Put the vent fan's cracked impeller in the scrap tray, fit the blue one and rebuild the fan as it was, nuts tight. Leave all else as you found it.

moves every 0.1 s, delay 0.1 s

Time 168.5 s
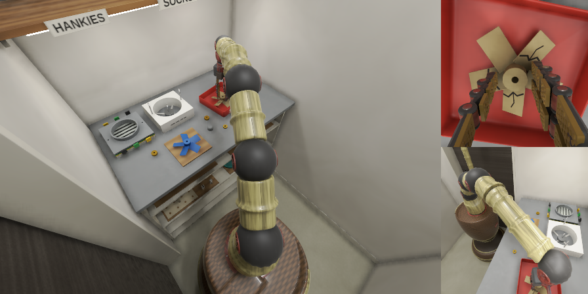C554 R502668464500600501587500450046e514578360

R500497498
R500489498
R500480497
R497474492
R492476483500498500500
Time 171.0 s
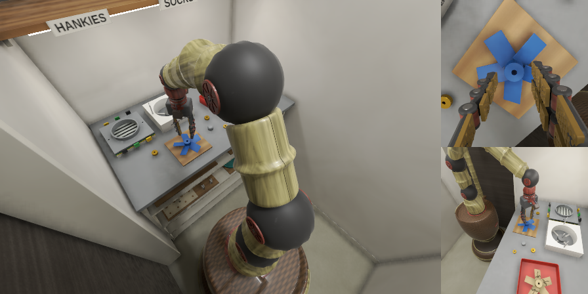C554 R459655381500600501599500488046e506537300

hold
hold
hold
R502506498500499500500
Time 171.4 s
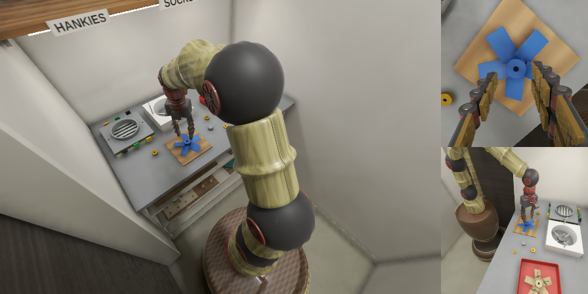C554 R458655381500600500599500488046e506537300

R502515498
R502523498500499500500
R501523500
R501519500
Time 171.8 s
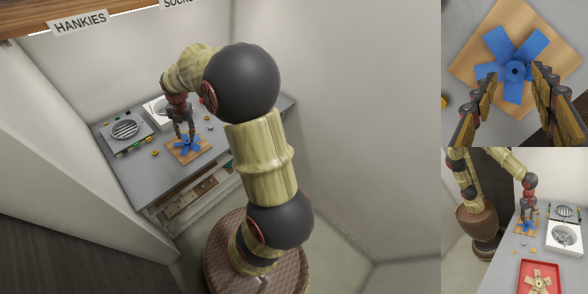C554 R459662381500600500599500489046e505539303

R501513499
R501506499
hold
hold
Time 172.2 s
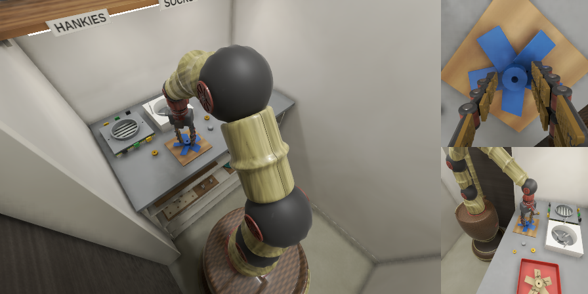C554 R459667381500600500599500489046e504540304

hold
hold
R501498500
R501498501
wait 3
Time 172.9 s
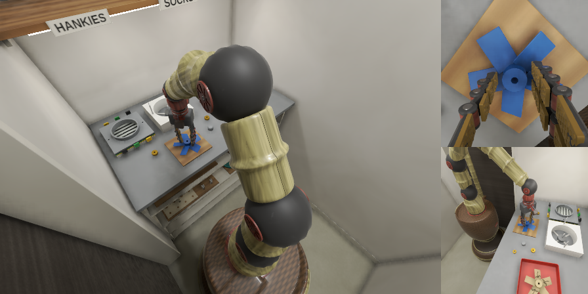C554 R459667381500600500599500489046e504540304

R501499499500500500480
hold
hold
hold
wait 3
